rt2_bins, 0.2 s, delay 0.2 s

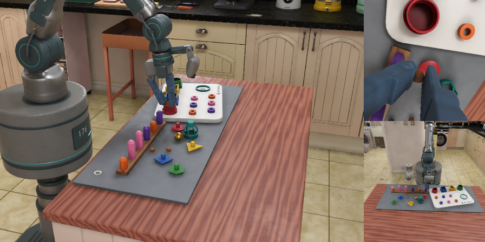R 513 -43 97, 15 -1 -99, 99 5 15, 13. Base. Camera 858 -1307 669, -21 87 -44, 97 23 0

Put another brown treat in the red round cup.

0 125 142 121 129 129 134 219 128 128 128
